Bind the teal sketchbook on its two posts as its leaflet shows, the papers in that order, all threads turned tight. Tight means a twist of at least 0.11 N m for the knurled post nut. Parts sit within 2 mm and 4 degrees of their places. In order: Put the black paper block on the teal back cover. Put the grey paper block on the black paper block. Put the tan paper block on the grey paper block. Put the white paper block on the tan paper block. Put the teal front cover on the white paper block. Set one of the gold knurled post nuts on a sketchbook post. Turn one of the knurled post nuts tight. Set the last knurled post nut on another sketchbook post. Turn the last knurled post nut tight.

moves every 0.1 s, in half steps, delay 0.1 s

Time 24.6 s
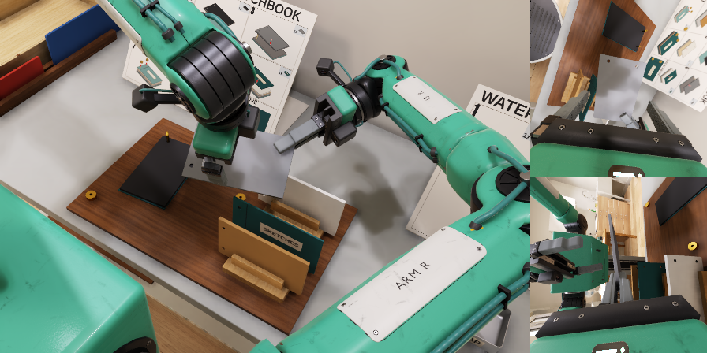C550 R513642383417530452509591541005e572598320 L496633376509591542519458588110e423558410

L499498498
L499500498
L500508503e501502502
L501518507
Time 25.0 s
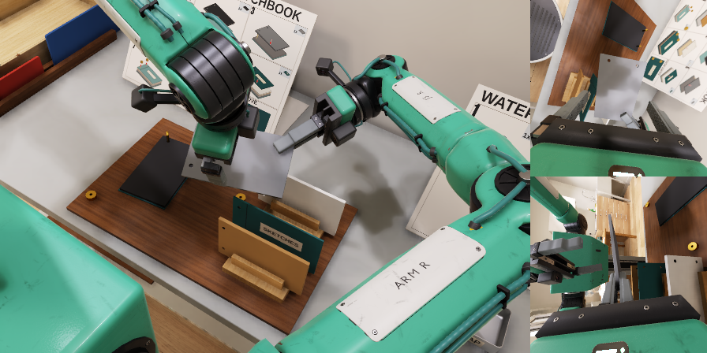C550 R513642383417530453509591541005e572598320 L496633375509591541520458588110e423558410

L505532512
L507544518
L506540516
L503530513
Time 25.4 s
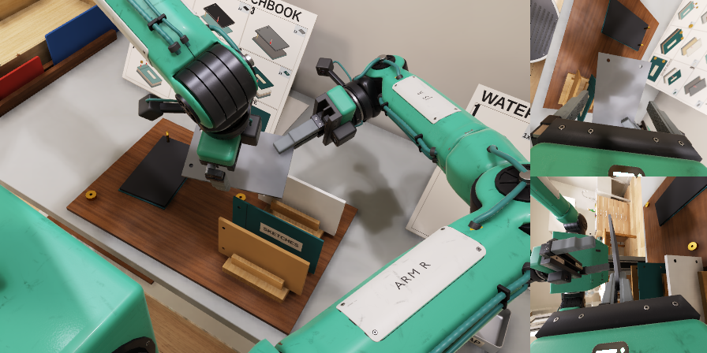C550 R513642383417530453509591541005e572598320 L497640378509591541520458588110e425561411

L501522510
L499518508
L498510504
hold
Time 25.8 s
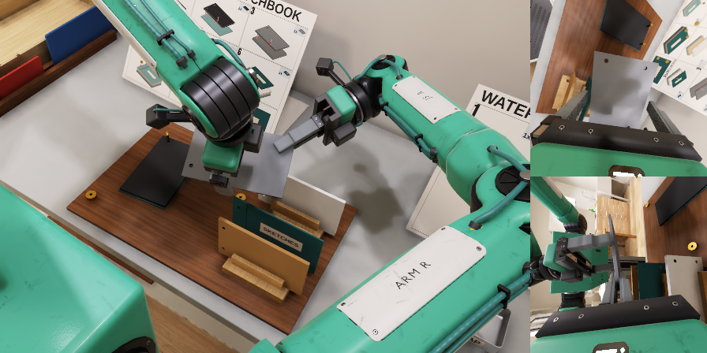C550 R513642383417530453509591541005e572598320 L498646381509591541520458588110e425564413

hold
L499498498500500500460
L499498498500500500460
L497498500500500500460
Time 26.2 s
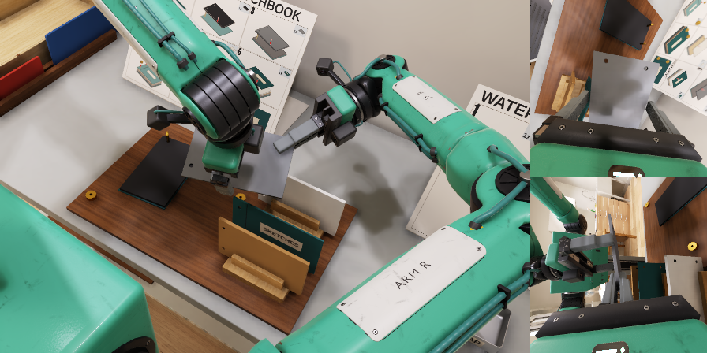C550 R513642383417530453509591541005e572598320 L498646381509591541520458588100e426565413

L497498500500500500490
L496498498500500500490
L497498497500500500490
L499498498
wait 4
R497498497500500500531
hold
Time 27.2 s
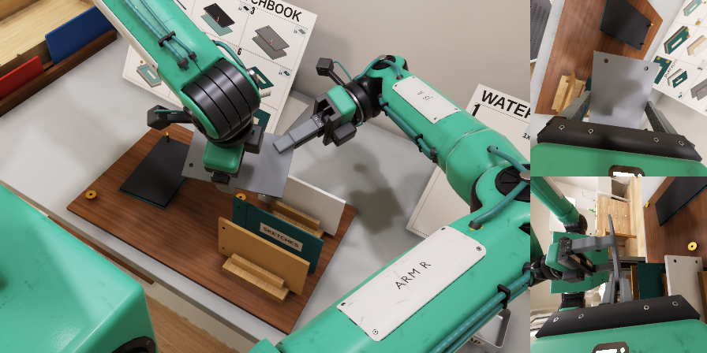C550 R513642383417530453509591541005e572598320 L498646381509591541520458589100e426565413

hold
R497498500
R503496503
R511494507
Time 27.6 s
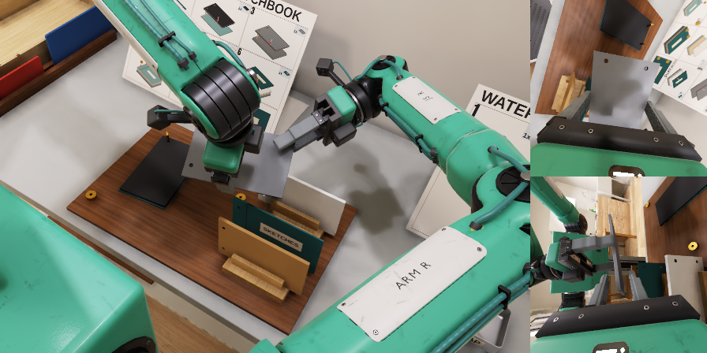C550 R513642383417530453509591541036e572598320 L498646381509591541520458589100e426565413

R527488511502500499500 L492498499
R544482515503500497500 L481498503
R543484495512502495500 L464498510501506502500e466496513
R525496455524506491500e537472435 L446500519500514503500e441498521
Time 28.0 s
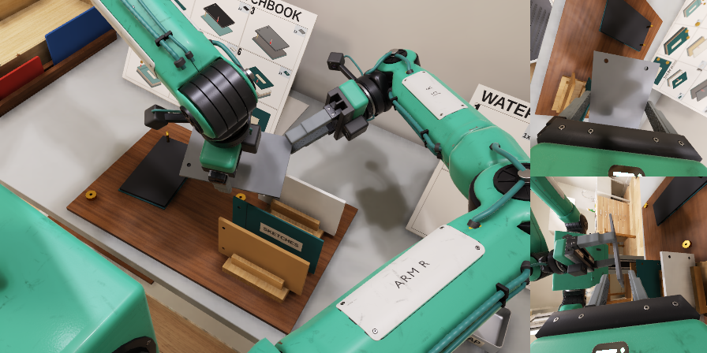C550 R519640385417531453510590542036e572598320 L497646381509591541520458589100e424565414

R509504424534508487500e553464398 L436500530497526505500e419506531
R503506414535508486500e551468387 L437502537493536511500
R503506417535508486500 L440506543493544514500
R503508419535510486500 L441508547493548514500
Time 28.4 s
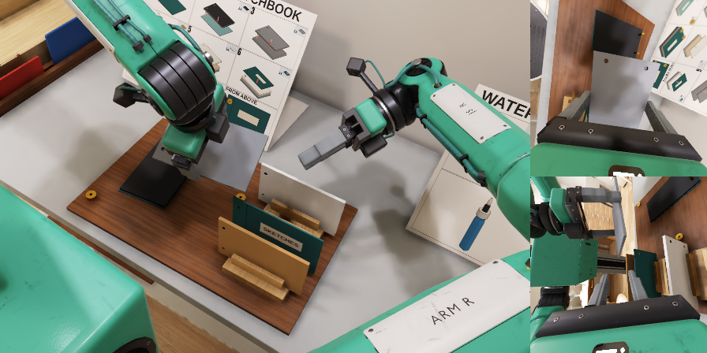C550 R523640372418546465519578560036e581591301 L485646387512592537537461584100e408565419

R503506419537510488500 L438506550493552514500
R503504419535508486500 L438506547493552514500e391528516
R507506424535508486500 L435508547493552514500
R508512435534508487500 L436506546495550512500
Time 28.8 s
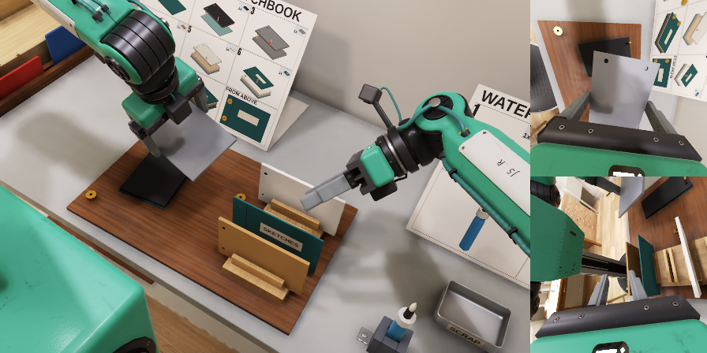C550 R524642355422561485530557576036e588590274 L472649398515595527569470566100e385572425

R512522448534508487500e502518399 L439508546493550514500
R515526462534508487500 L445512544493550514500
R518532472534508487500 L453520537493552514500
R519538479535508486500 L462530529494552515500
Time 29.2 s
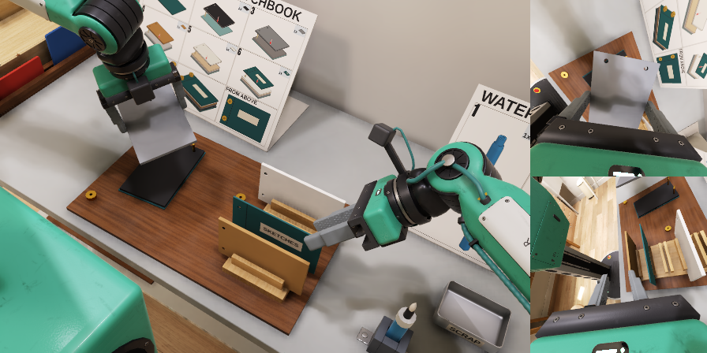C550 R527646344428569507540533586036e589594250 L459651407514598516591481537100e365579425

R520536486532508486500 L474542519494552515500e487524503
R519532492528508490500 L488554510495552512500e506522508
R515526496522506492500 L502566499495550512500e530522514
R507518496513502494500 L517578489495548512500
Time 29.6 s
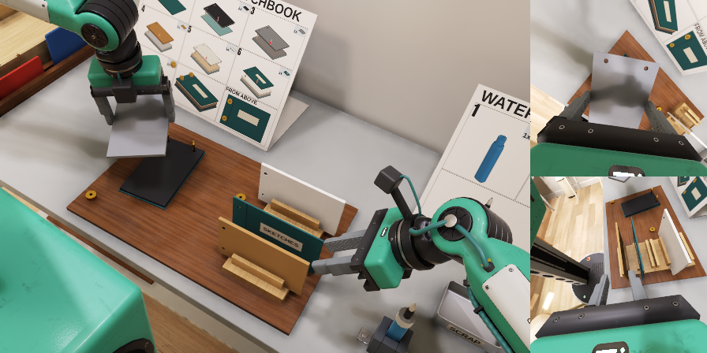C550 R531654341435571528547508588036e587601235 L454660412509599507600491500100e360585425

R505510496507502496500 L523576483493544511500
L521564485495536510500
L514548486497526505500
R497498500 L509530489498516501500
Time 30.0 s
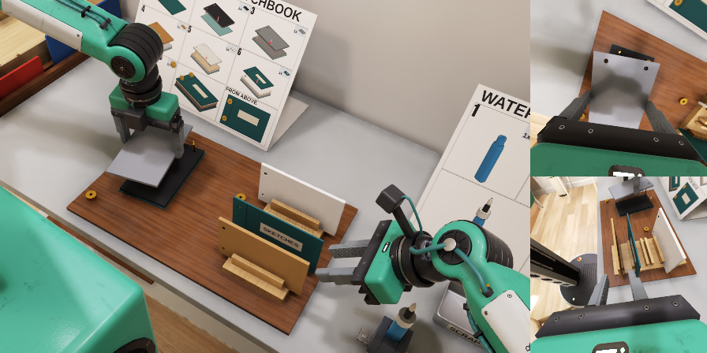C550 R533657341438571534549501587036e586603231 L458676410501600501595499468100e371591429

L503514495500508500500
L500504497
hold
L499498498500500500500
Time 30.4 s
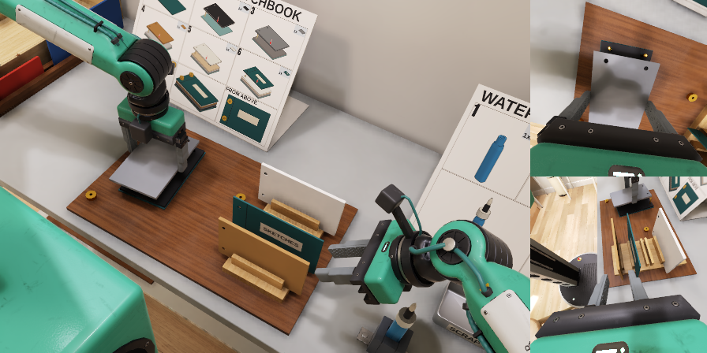C550 R533657341438571534549501587036e586603232 L459680408500600500592500461100e375593430

L497498500
R496500501 L500500506
R490506503 L503502513
R481518508 L507504518
R469532513 L507506518e511498501
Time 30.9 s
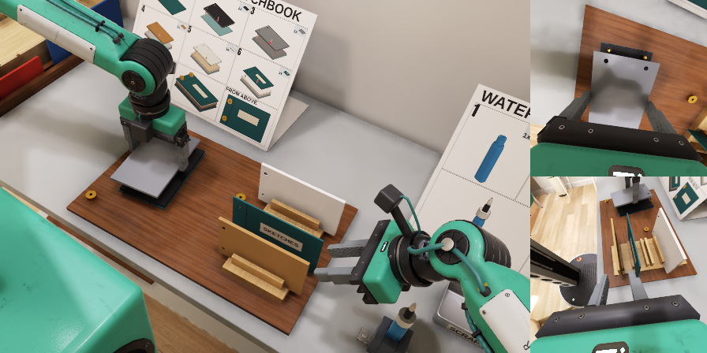C550 R532658341438571534549501587036e586603232 L460681410500600500592500461100e375594430

R463540518 L506506513
R461540519502500499500 L502506506
R467534517 L498508501
R475524511e507494533 L497508500
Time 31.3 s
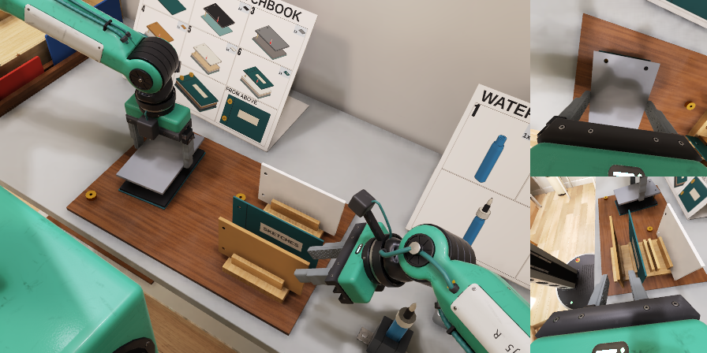C550 R525666345438571534549501587036e588603240 L461682413500600500592500461100e376594430

R485512504 L497508500
L499506498
R497498500 L499504498
hold
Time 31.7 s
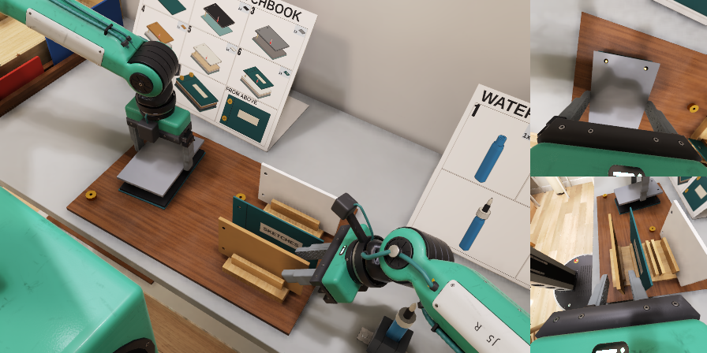C550 R522669347438571534549500587036e589602245 L461684413500600500592500461100e377595431

hold
hold
R499498498500500500464 L499500498
L496502498
L497506500
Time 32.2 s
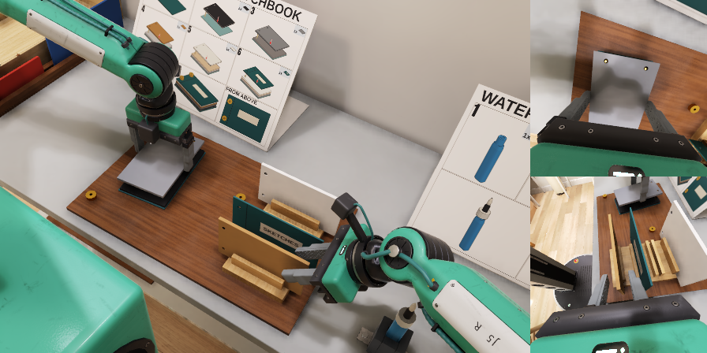C550 R522669347438571534549500587035e589602245 L461685413500600500592500461100e377595431

L497508500
L499514498
L499518498
L499516498
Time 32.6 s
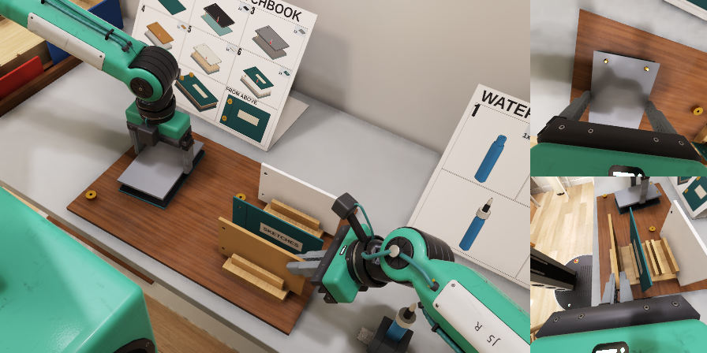C550 R522669347438571534549500587005e589602245 L461687413500600500592500461100e377597431

L499514498
hold
hold
hold
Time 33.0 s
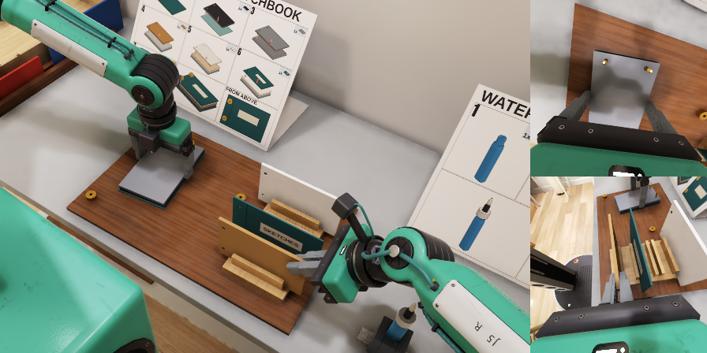C550 R522669347438571534549500587005e589602245 L461691413500600500592500461100e378599431

L499498498500500500510
hold
hold
hold
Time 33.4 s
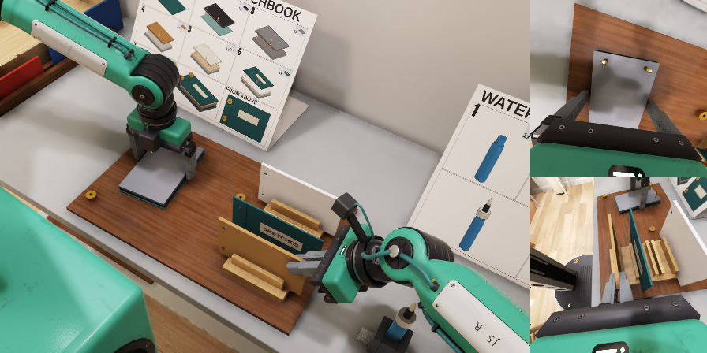C550 R522669347438571534549500587005e589602245 L461690413500600500592500461110e378598431

R497492500 L497492500
R497482500 L497480500500498500500
R497464500 L499460498502492499500
R499442498 L502436496502486496500e485466494
R497420500496500501500 L504424489502476493500e488460492
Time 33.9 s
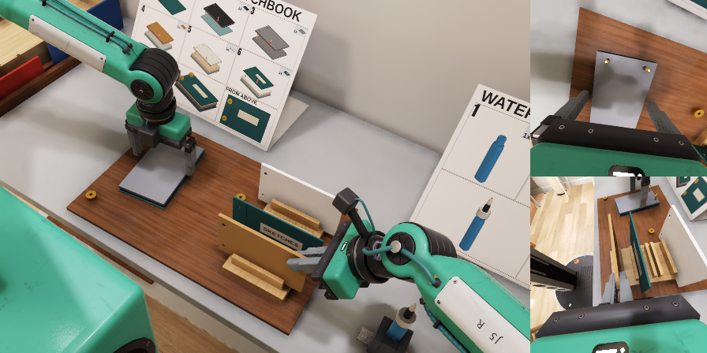C550 R522666347438571534549500587005e589601244 L461686413500600501593500463110e377597431

R495402507490498503500 L512424480505464490500
R490402516482494507500 L517430473507456489500
R488406526475492511500 L520432470507450486500
R486426533469492513500e502454580 L520432468507448486500
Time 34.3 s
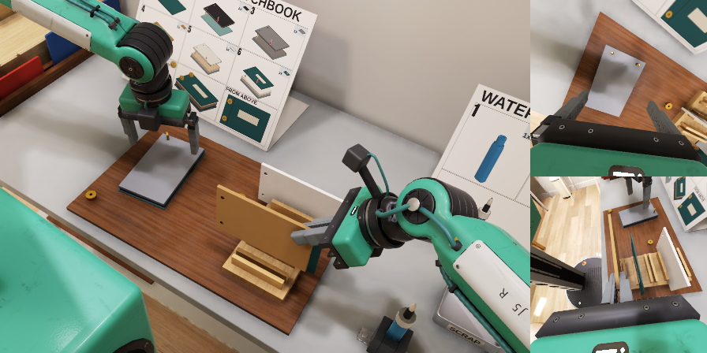C550 R521647348436572528547508588005e589595246 L464671409506600505599495486110e375588429

R486452536466492513500e498458593 L519434466507448486500
R487476537466492513500e496472595 L518434469505450488500
R487490537468492514500 L518432469507450486500
R488502539468492514500 L518434469507448486500e528448484
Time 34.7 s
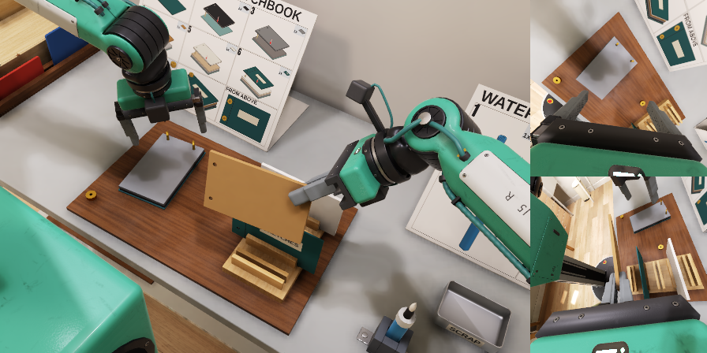C550 R519636356428570506540533586005e588586264 L468656402513598514596484524110e377580427

R489508540466492513500 L519434466507448486500
R489510540466492513500 L520436465507448486500
R488512542466492513500 L524440464507450486500
R488512542468492511500 L530448461507450486500
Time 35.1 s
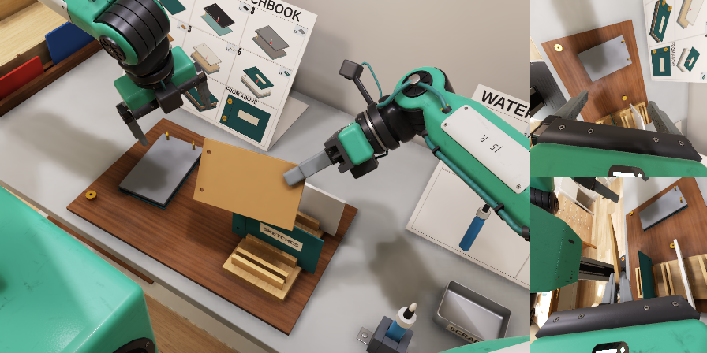C550 R517637365422561485530558576005e586587285 L473642396515596524578473557110e384569423

R489510540468492511500e472520591 L538454455505448488500e572448471
R491510539466494513500e470522588 L548466452505450488500e587450463
R491510539466494513500 L557480447507452486500e600458457
R491510539469492513500 L563492447505456488500e603470458
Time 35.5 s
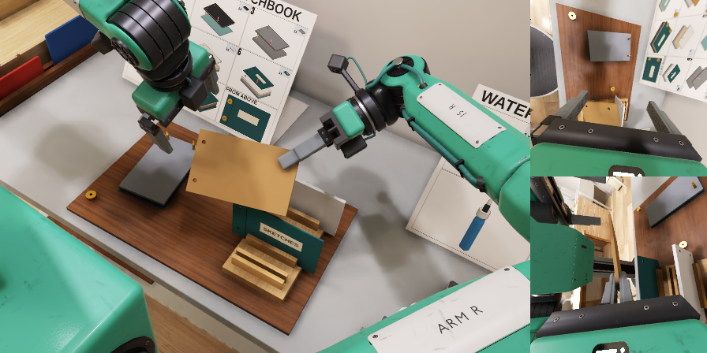C550 R515640374418547466520577560005e580591303 L481633387513593534549464579110e399557417

R491508533473494512500 L559500453505466490500
R491504526478496508500 L547506460504474492500
R493502516485496504500 L529506473502484493500
R494500508 L514502486500492497500
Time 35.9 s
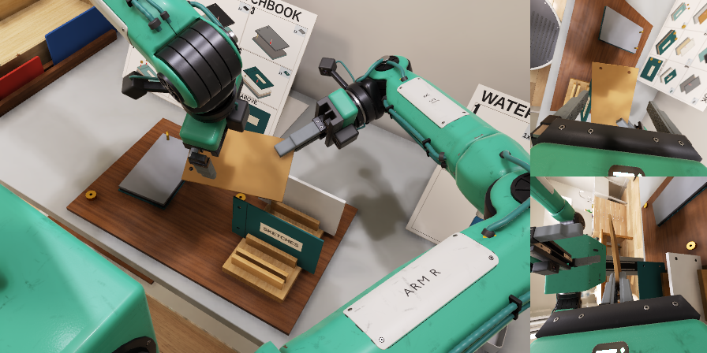C550 R513642381417532454510589544005e574597318 L494633377509591541523458588110e419552408

R495498504498500501500
L499498498
R499498498
hold
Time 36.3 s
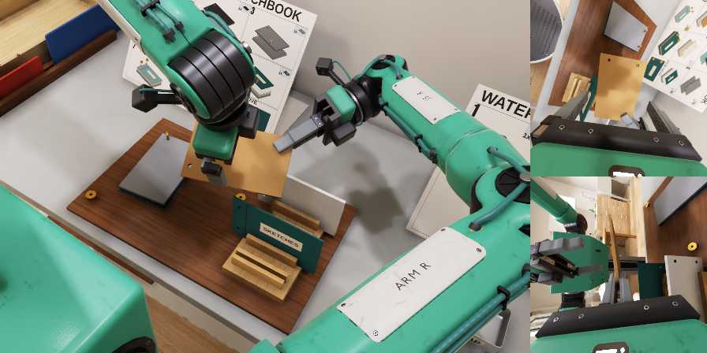C550 R513642383417530453509591541005e572599320 L496633375509591541520458589110e422552406

hold
hold
hold
L496498498
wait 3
L500508503502500499500
L502520509
L503534513
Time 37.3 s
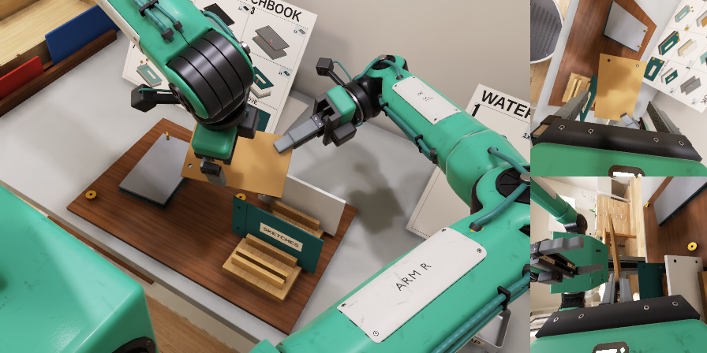C550 R513642383417530453509591541005e573599320 L496634376509591541520458589110e422553407

L504542517503498500500
L503540516
L503530513502500499500e510514505
L501522510
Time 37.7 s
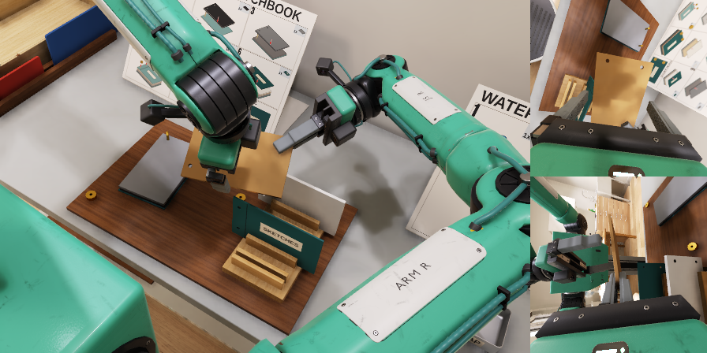C550 R513642383417530453509591541005e573599320 L497642379508590543519457588110e425557408

L500518506
L498510504
hold
hold
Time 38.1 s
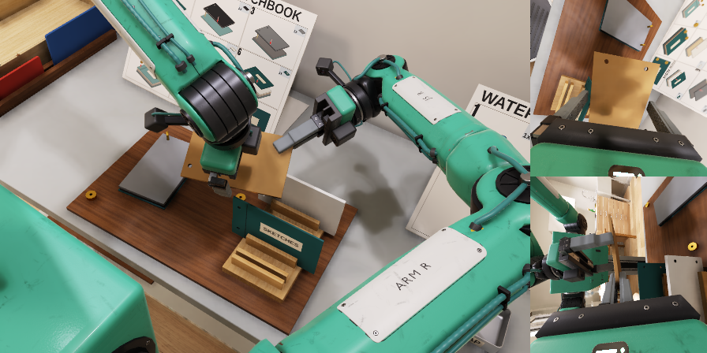C550 R513642383417530453509591541005e573598320 L497646381509590542519457588110e426559409

L497498497500500500460
L497498497500500500460
L499498498500500500460
L499498498500500500490
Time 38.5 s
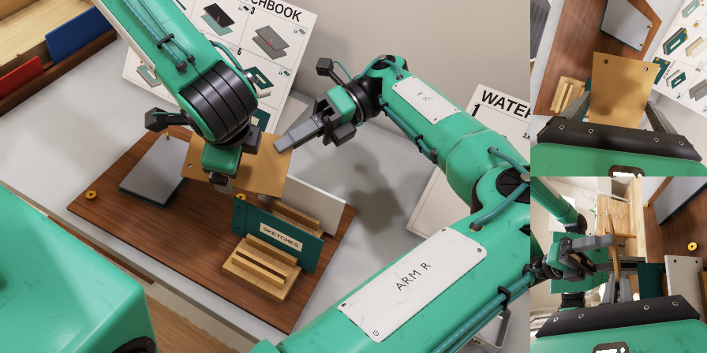C550 R513642383417530453509591541005e573598320 L497646381509590542519457588100e426559409

L497498500500500500490
L497498500500500500490
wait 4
R497498497500500500531
hold
hold
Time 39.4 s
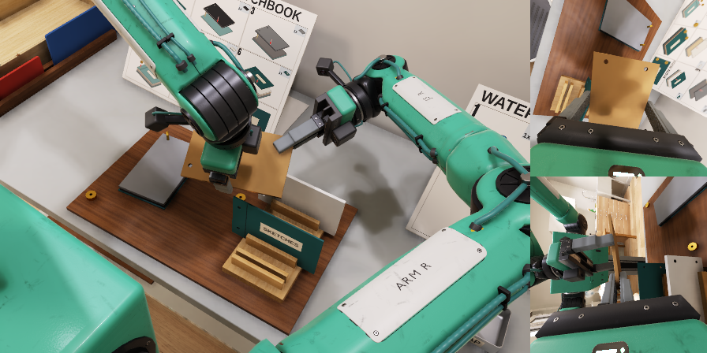C550 R513642383417530453509591541017e573599320 L497646381509590542519457588100e426559409

hold
R503496503
R511494507
R527490514502500499500 L492498499
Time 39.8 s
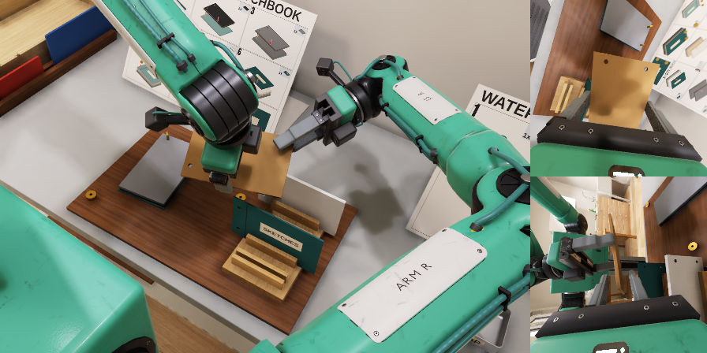C550 R513642383417530453509591541036e573599320 L497646381509590542519457588100e426559409

R546484521503500497500 L481498503
R554484515512502495500 L467502510500506500500
R546494493525506489500e520482468 L453508519498514504500
R539502475534508487500e532470445 L448514523496526508500
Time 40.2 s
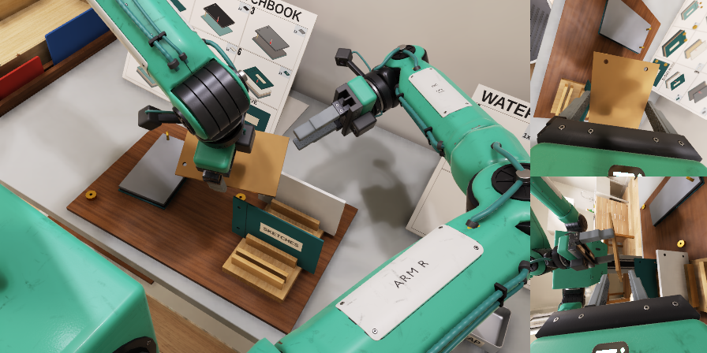C550 R522640386417533454511589545036e572598320 L494646382509590542521457588100e422559411

R535506470535508486500 L455520527495538510500
R534508472535508486500 L460526533493546511500e430528535
R532508473535508486500 L463530537493548514500
R535508473535510486500 L462532535493550514500
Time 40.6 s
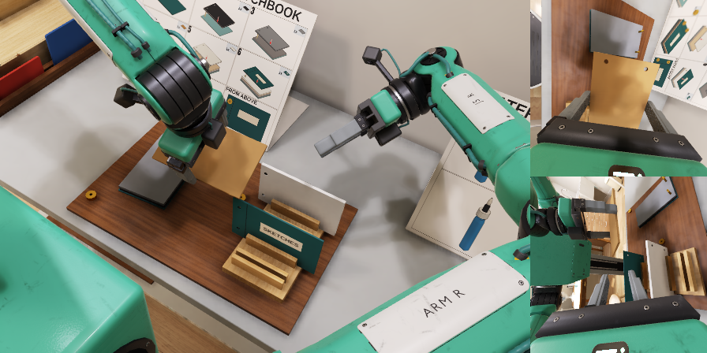C550 R531641381419550470522573564036e580593306 L485651388514592536545462581100e408563418

R535508473534510487500 L460530533493552514500
R532510476534508487500 L460530533493550514500
R529516478535508486500 L462530535493550514500e436530517
R529520481535508486500 L462530535493550514500e441528513
